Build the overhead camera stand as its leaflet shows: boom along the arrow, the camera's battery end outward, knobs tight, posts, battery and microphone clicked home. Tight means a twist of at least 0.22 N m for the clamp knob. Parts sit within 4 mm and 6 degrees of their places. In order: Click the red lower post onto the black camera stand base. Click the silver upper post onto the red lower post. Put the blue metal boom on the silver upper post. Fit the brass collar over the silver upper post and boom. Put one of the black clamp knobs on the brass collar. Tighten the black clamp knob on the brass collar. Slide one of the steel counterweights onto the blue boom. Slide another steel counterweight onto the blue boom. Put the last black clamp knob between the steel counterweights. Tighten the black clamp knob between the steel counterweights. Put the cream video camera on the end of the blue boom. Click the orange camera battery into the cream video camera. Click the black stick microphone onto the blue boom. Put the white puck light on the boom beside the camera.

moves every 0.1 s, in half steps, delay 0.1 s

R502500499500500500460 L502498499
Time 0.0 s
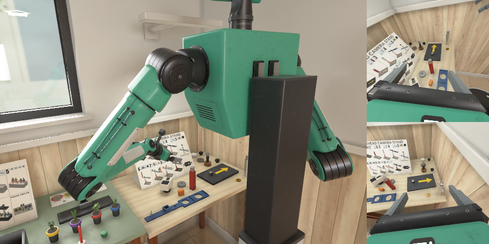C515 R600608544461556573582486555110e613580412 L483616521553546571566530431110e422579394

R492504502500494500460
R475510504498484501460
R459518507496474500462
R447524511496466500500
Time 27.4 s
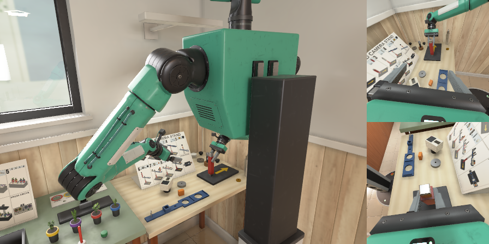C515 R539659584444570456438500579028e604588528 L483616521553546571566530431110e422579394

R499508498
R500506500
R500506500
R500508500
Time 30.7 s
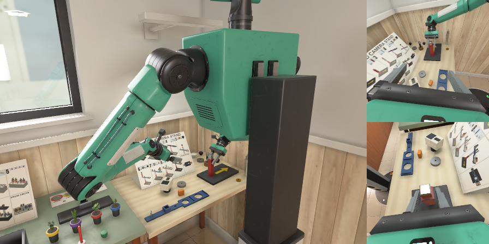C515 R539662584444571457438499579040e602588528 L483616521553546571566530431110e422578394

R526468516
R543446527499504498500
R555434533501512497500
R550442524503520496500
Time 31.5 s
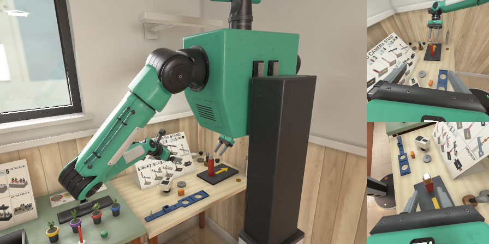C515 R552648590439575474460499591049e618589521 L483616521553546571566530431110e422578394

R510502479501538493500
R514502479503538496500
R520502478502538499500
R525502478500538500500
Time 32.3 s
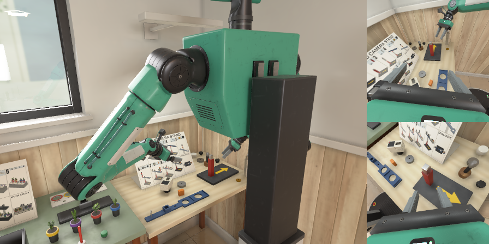C515 R561649582437577510516500599049e628597492 L483616521553546571566530431110e422579394

R543496483502536508500
R546496485504536507500
R548496484504538507500
R551498485504538507500
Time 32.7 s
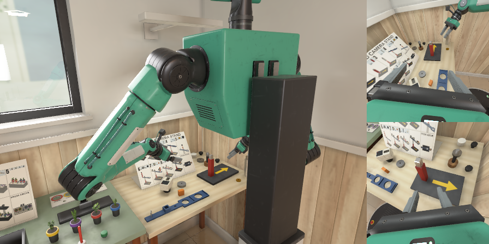C515 R571648578439573531546500589049e629598472 L483616521553546571566530431110e422579394

R554498488504538507500
R558500491504538507500
R563502491505538506500
R571504493505538504500
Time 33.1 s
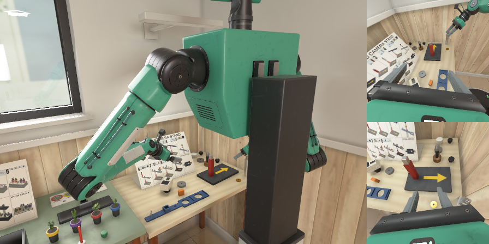C515 R584648576447569550569500573049e625598458 L483616521553546571566530431110e422579394

R577508497504538503500
R581512501503538501500
R585516504503538501500
R570520509501530502500
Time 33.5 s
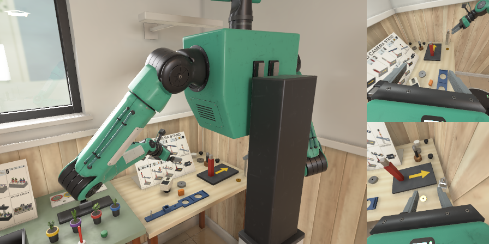C515 R599650576460567563584500554049e621598451 L483616521553546571566530431110e422579394

R542524517501520502500e487506509
R520518517502512499500e491506513
hold
hold
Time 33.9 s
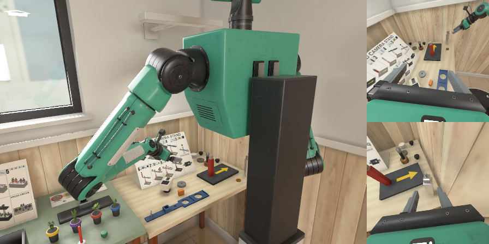C515 R607654579469566568591500541049e618599451 L483616521553546571566530431110e422579394

hold
R500502500
R492516520
R482532540498498501500
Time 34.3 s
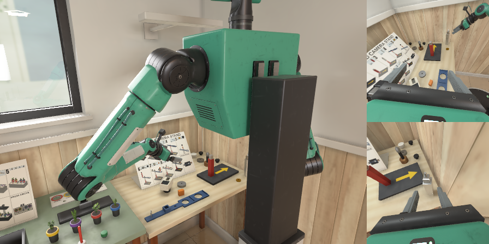C515 R607656581469566568591500541049e617599453 L483616521553546571566530431110e422579394

R477542552
R478544549
R483532533
R490518516
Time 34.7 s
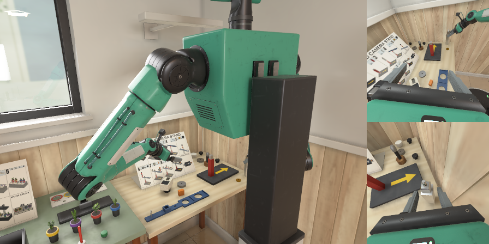C515 R602664590468567567591501542049e615601463 L483616521553546571566530431110e422579394

R496506505
R500500500
hold
R502498499500498500460
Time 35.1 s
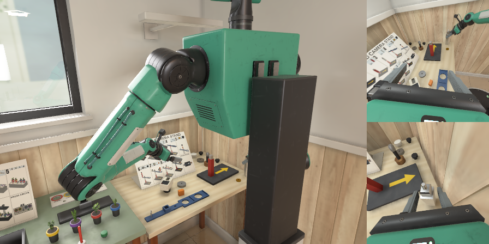C515 R602666592468567567591500542049e614602466 L483616521553546571566530431110e422579394

R502498499500498500460
R501500497500500500464
hold
hold
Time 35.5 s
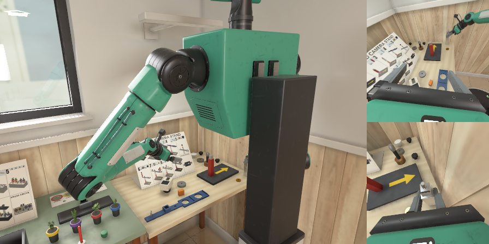C515 R602666592468567567590500543028e614602466 L483616521553546571566530431110e422579394

hold
R490476498500496500500
R479452499500490500500
R462440497500478500500
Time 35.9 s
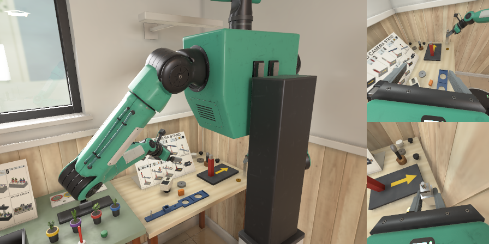C515 R599661592466567566589500546028e614602466 L483616521553546571566530431110e422579394

R448442491501468502500e540492509
R444446491501464502500
R443450489501462502500
R441452490501460502500
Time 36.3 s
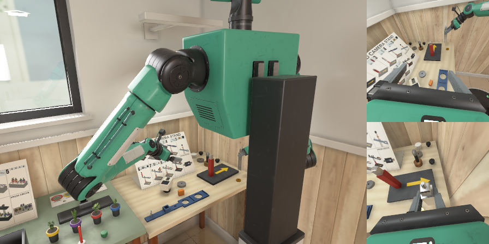C515 R587650590450567555575501566028e622600468 L483616521553546571566530431110e422579394

R440452492500460500500
R440448497502462499500
R439446500503462501500
R437442503501462502500
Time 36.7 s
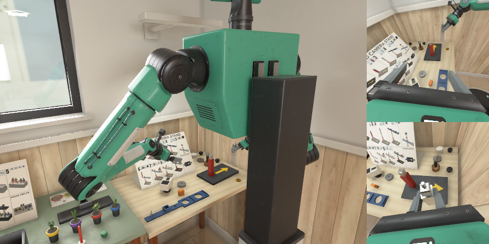C515 R576642589439567541556500583028e627599474 L483616521553546571566530431110e422579394

R435438509500462500500
R435436513500462500500
R436438515501462502500
R438442511501462502500
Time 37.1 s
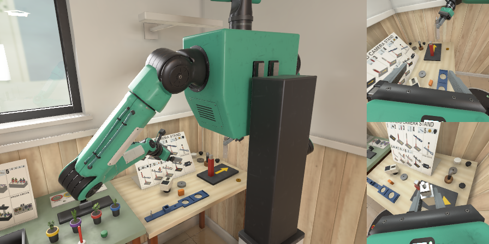C515 R560628592428567520527500596028e628596493 L483616521553546571566530431110e422579394

R444450508500462500500
R453460504500462500500
R457466499501462502500
R461474495501462502500
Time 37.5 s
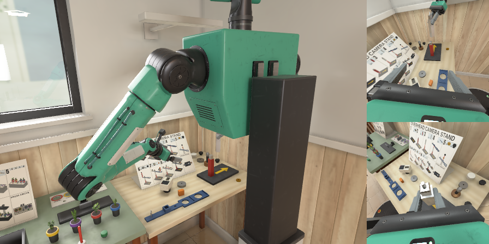C515 R548619594426567498498501600028e625593509 L483616521553546571566530431110e422579394

R468480494500462500500
R470488490500462500500
R474492489503462501500
R476494488502464499500
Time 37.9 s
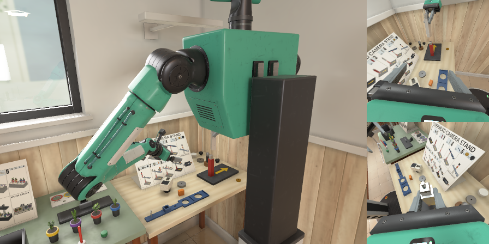C515 R542617592428567480473501596028e622590519 L483616521553546571566530431110e422579394

R478496487500464500500
R478498487500462500500
R479498486500464500500
R484502490500472500500
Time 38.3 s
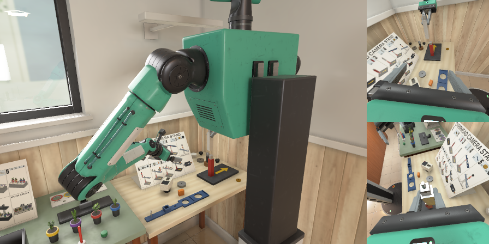C515 R537617590438567459445500584028e614585530 L483616521553546571566530431110e422579394

R489508492500482500500
R497504495500492500500
hold
hold
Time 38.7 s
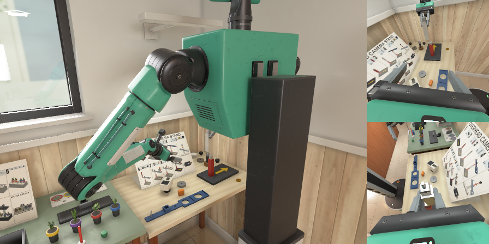C515 R535618589442567454438501579028e612584533 L483616521553546571566530431110e422579394

hold
R512502485501500502500
R524508472501502502500
R521518476
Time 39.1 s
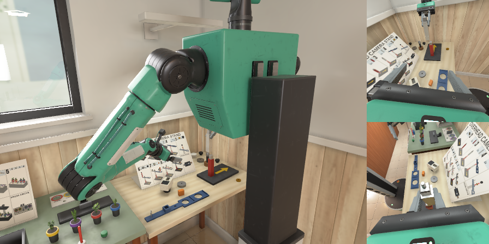C515 R537619587441567454438500579028e613584532 L483616521553546571566530431110e422579394

R511522486501502502500
R504516494
hold
hold
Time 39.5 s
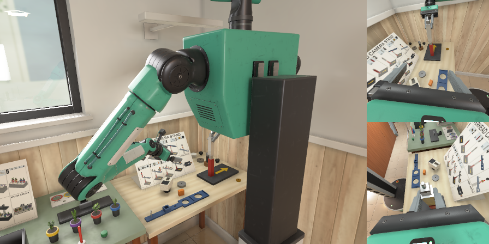C515 R539623585440566455440499580028e616586528 L483616521553546571566530431110e422579394

hold
hold
hold
hold
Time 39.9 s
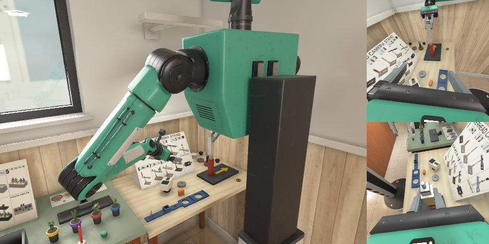C515 R539623585440566455439499580028e616586528 L483616521553546571566530431110e422579394

R503498496499500498500
R503502496
R501506497
R501508497
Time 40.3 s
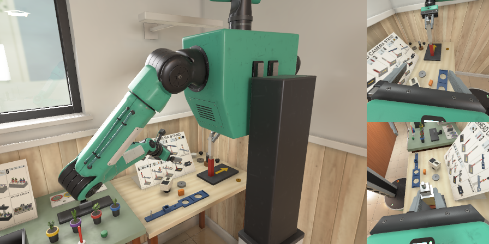C515 R539624585441567455440500580028e616586528 L483616521553546571566530431110e422579394

R501508497
R501508497
R501508497
R501508497
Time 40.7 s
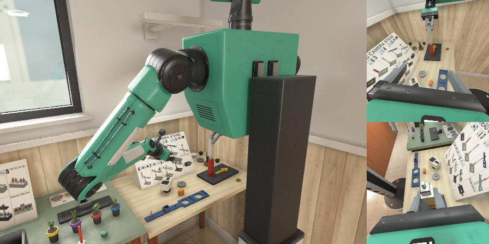C515 R539626585441567455439500580028e616586527 L483616521553546571566530431110e422579394

R501508497
R501508497
R501508497
R501508497
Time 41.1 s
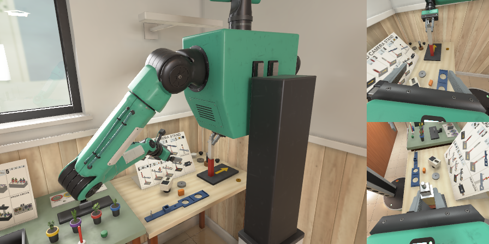C515 R539629585441567455439500580028e615587527 L483616521553546571566530431110e422579394

R501508497
R501510497
R501510497
R501514497
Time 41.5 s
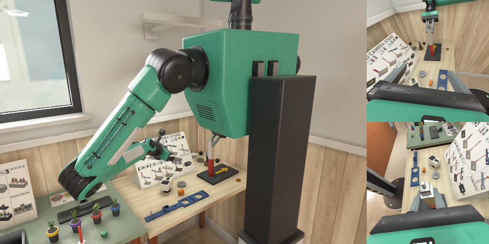C515 R539630585440566455440500580028e615587527 L483616521553546571566530431110e422579394

R501518497
R500522496501500497500
R502526495
R503500501500500500500
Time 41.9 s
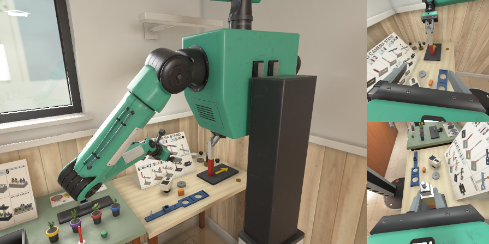C515 R539630585441566454439500579028e614586528 L483616520553546571566530431110e422579394

R502500499
hold
hold
hold
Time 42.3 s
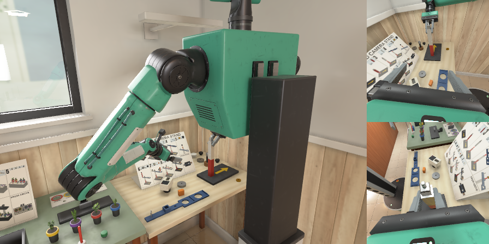C515 R539630585441566454439500579028e614587528 L483616521553546571566530431110e422579394

hold
R503500496502500499500
R503496496
R503492496
R503490496
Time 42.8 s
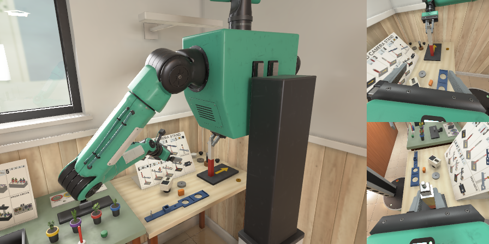C515 R539630585441566454439500579028e614587527 L483616521553546571566530431110e422579394

R503486496
R503484496
R503496496
hold
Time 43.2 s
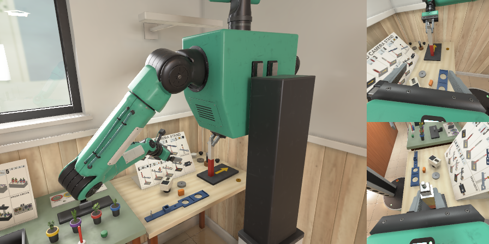C515 R539630585441566454439500579028e615587527 L483616521553546571566530431110e422579394

hold
hold
hold
hold
R501496497500500500500
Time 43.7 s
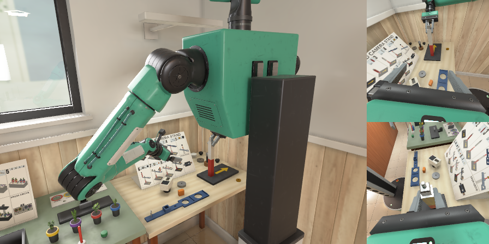C515 R539630585441566454439500579028e614587527 L483616521553546571566530431110e422579394

hold
hold
hold
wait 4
R501498497500500500512
